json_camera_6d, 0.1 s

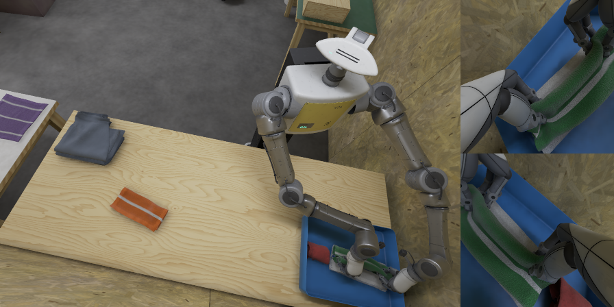R 540 508 1014, -1 24 97, -8 97 -24, 1, tips 17 39 135, 27 55 136, 7 58 137, -12 51 131. L 704 562 1003, -1 24 97, 53 -82 20, 3, tips 16 -36 135, 26 -54 136, 7 -57 137, -11 -52 132. Base. Camera 1150, 8 -42 -90
{"right": {"position": [0.540, 0.508, 1.014], "rotation": [0.997, 0.075, -0.010, -0.075, 0.969, -0.236], "gripper": 0.001, "thumb": [0.017, 0.039, 0.135], "index": [0.027, 0.055, 0.136], "middle": [0.007, 0.058, 0.137], "ring": [-0.012, 0.051, 0.131]}, "left": {"position": [0.704, 0.562, 1.003], "rotation": [-0.846, -0.520, 0.120, 0.534, -0.821, 0.203], "gripper": 0.003, "thumb": [0.016, -0.036, 0.135], "index": [0.026, -0.054, 0.136], "middle": [0.007, -0.057, 0.137], "ring": [-0.011, -0.052, 0.132]}, "base": [0.000, 0.000, 0.000]}

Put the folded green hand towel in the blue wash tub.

{"right": {"position": [0.540, 0.508, 1.014], "rotation": [0.997, 0.075, -0.010, -0.075, 0.969, -0.235], "gripper": 0.000, "thumb": [0.023, 0.085, 0.111], "index": [0.018, 0.029, 0.123], "middle": [0.005, 0.040, 0.128], "ring": [-0.012, 0.053, 0.131]}, "left": {"position": [0.704, 0.563, 1.003], "rotation": [-0.845, -0.520, 0.122, 0.535, -0.821, 0.200], "gripper": 0.000, "thumb": [0.022, -0.083, 0.110], "index": [0.018, -0.030, 0.123], "middle": [0.005, -0.039, 0.127], "ring": [-0.011, -0.053, 0.131]}, "base": [0.000, 0.000, 0.000]}
